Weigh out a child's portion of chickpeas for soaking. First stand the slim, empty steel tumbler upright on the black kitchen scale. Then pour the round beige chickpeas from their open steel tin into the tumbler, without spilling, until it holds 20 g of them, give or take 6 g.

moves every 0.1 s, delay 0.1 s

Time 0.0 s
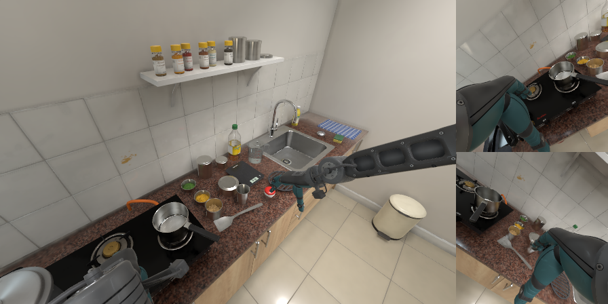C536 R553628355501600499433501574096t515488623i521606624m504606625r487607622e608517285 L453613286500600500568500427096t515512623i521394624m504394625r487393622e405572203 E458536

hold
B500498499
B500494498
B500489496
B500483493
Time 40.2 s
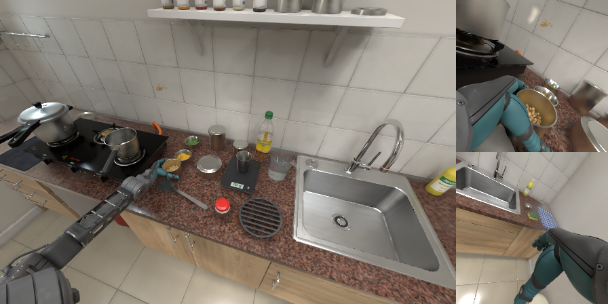C542 R629625178499600499573501568096t515488623i521606624m504606625r487607622e560514122 L432668404574550545551500414096t515517620i521389621m504388622r488388619e381629276 E547542

hold
Lt500496502i500504503m500506503r500506503
Lt500488504i500510505m500512503r500512503
Li500512504m500512502r500512502
Li500511502m500510500r500512500
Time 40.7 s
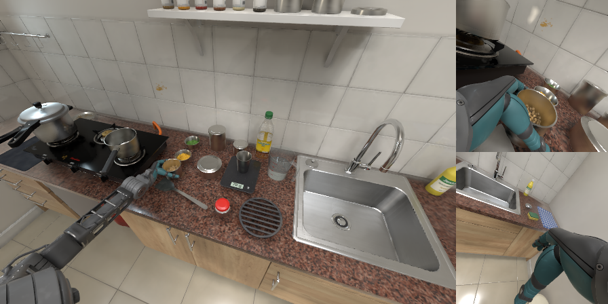C542 R629625178499600499573501568096t515488623i521606624m504606625r487607622e561514122 L432668404574550545551500414096t515509623i521397625m504399625r488399622e381629276 E547542

Li500496499m500512500r500511500
Lt500498500m500506500r500505500
Lt500510497m500506500r500505500
Lt500496501i500512503m500502501r500502500
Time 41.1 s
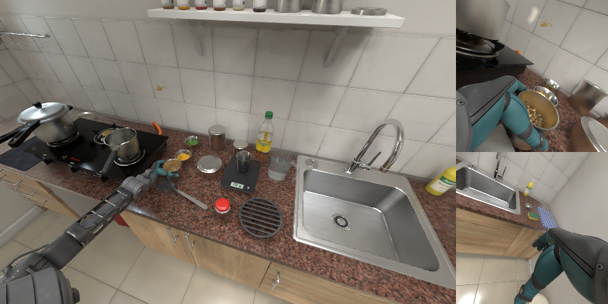C542 R629625178499600499573501568096t515488623i521606624m504606625r487607622e560514122 L432668404574550545551500414092t515507624i521394624m504407625r488407621e381629276 E547542

L500500500t501480502i499520503m500507500r500504500
Lt501465502i499525502m500509499
Lt501467501i499519501r500501500
Lt501463502i500522498m500516498r500506500
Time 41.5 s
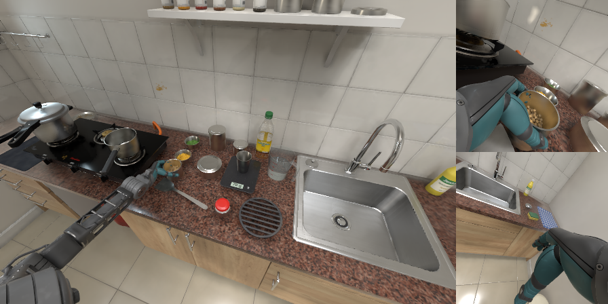C542 R629625178499600499573501568096t515488623i521606624m504606625r487607622e560514122 L432668404574550545551500414081t516504624i520408627m504408625r487408621e381629276 E547542

Lt501463501i500522498
hold
Li500521499
hold
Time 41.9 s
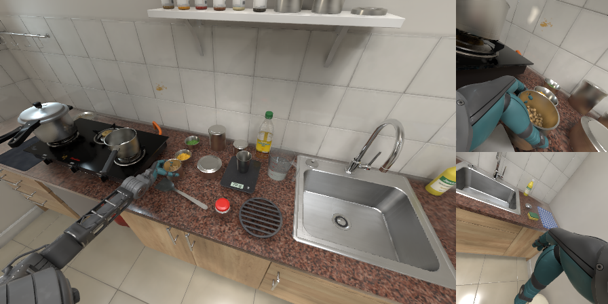C542 R629625178499600499573501568096t515488623i521606624m504606625r487607622e560514122 L432668404574550545551500414080t516504625i521409626m503408625r487409621e381629276 E547542

hold
hold
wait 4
L500499500
L500494500
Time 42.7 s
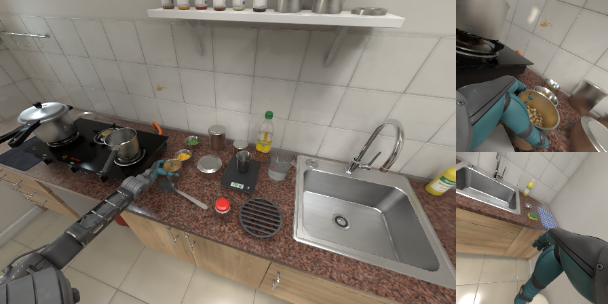C542 R629625178499600499573501568096t515488623i521606624m504606625r487607622e560514122 L432668404574550545551500414080t516504625i521409626m503408625r487409621e381629276 E547542

L500487500
L500478501
L500473501
L500475500e493491500
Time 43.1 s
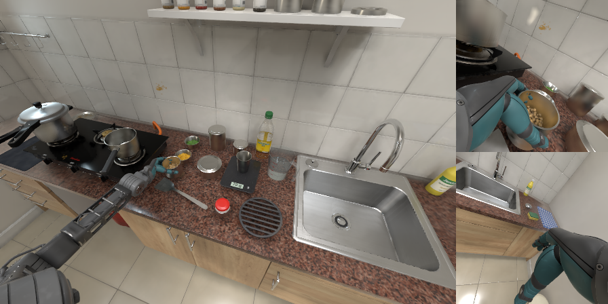C542 R629625178499600499573501568096t515488623i521606624m504606625r487607622e560514122 L432659404574550545552500414080t516504625i521409626m503408625r487409621e380627276 E547542

L500482500e494492501
L500490500
hold
L500499500
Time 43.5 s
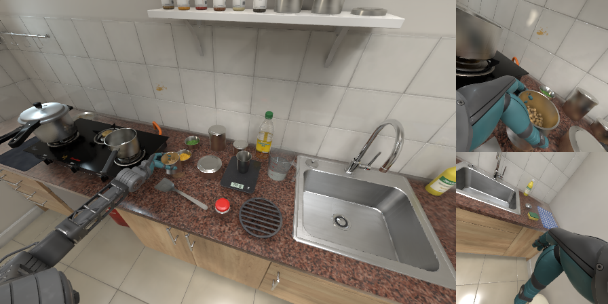C542 R629626178499600499573501568096t515488623i521606624m504606625r487607622e561515122 L432656404574550545552500414080t516504625i520409626m503408625r487409621e378625276 E547542

hold
L501498501
L504493501500502501500
L509486502500504502500
L516478503500506505500
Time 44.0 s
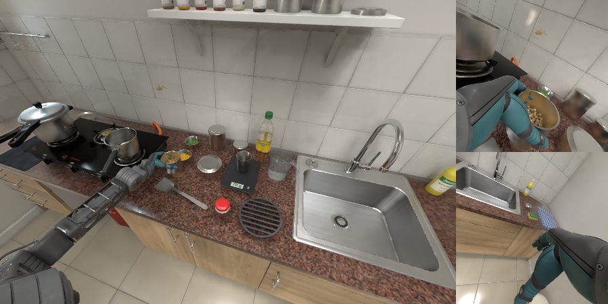C542 R629625178499600499573501568096t515488623i521606624m504606625r487607622e561515122 L433654404575551543549501413080t516504625i520409626m503408625r487409621e377623278 E547542

L525473505500509506500
L534476507500513508500
L540482508500516509500
L542487509500516510500e499454543
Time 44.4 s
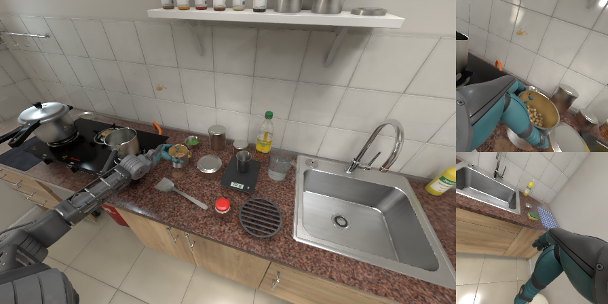C542 R629625178499600499573501568096t515488623i521606624m504606625r487607622e561515122 L446645406575559530533505406080t516504625i520409626m503408625r487409621e374611289 E547542

L542489508500516511500e505452544
L542490508500516511500
L543491508499517510500
L543492508499517510500
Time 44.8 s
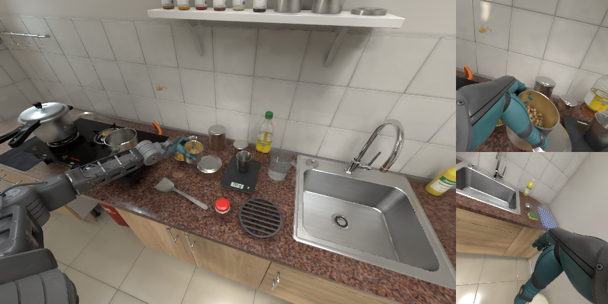C542 R629625178499600499573501568096t515488623i521606624m504606625r487607622e561514123 L466641409569571510506508401080t516504625i520409626m503408625r487409621e378590308 E547542

L542492508500516510500
L537493507500514509500e538450534
L533493507500512508500e536466525
L531494506499511508500
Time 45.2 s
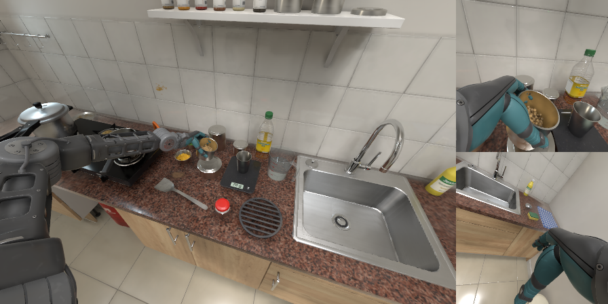C542 R629625178499600499573501568096t515488623i521606624m504606625r487607622e561514122 L478638411561579499488508401080t516504625i520409626m503408625r487409621e393570322 E547542

L536493506499513509500
L541493507500515509500e543489519
L544493508500516510500e551488519
L543493507500516511500e557485516
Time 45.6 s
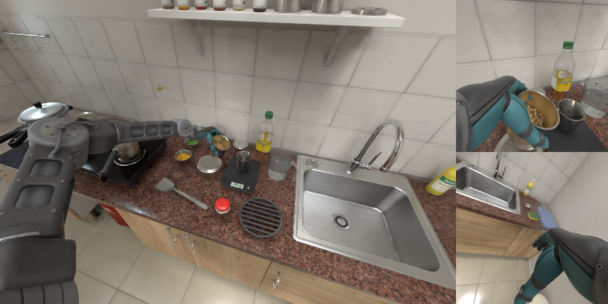C542 R629625178499600499573501568096t515488623i521606624m504606625r487607622e561514123 L494636414549586487467504406080t517504625i520409626m503408625r487409621e411565330 E547542

L539495505501514512500e557484511
L532498504504511514500e554483506
L520501502507507516500e542481501
L511503500508503516500e532480498
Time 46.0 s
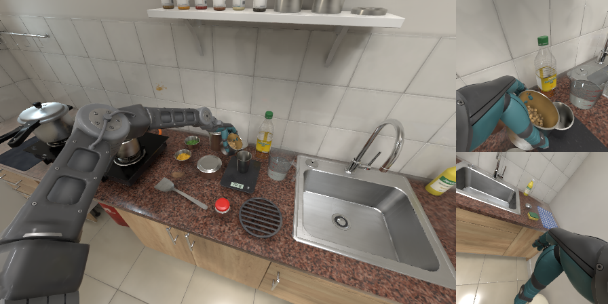C542 R629625178499600499573501568096t515488623i521606624m504606625r487607622e560514123 L507635415528595484452500413080t517504625i521409626m503408625r487409621e433558333 E547542

L505505499508500515500e524483497
L504505498507500513500e520486496
L503504499506500510500e514490496
L501502500504500507500
